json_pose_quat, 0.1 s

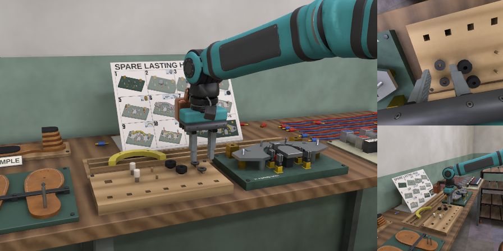R 518 -457 48, 0 0 -100, 82 57 0, 36. Base. Camera 348 402 379, 23 -93 -28, -97 -24 2
{"arm": {"position": [0.518, -0.457, 0.048], "rotation": [0.001, 0.461, 0.887, -0.001], "gripper": 0.036}, "base": [0.000, 0.000, 0.000]}

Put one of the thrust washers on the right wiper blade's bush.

{"arm": {"position": [0.518, -0.458, 0.027]}}
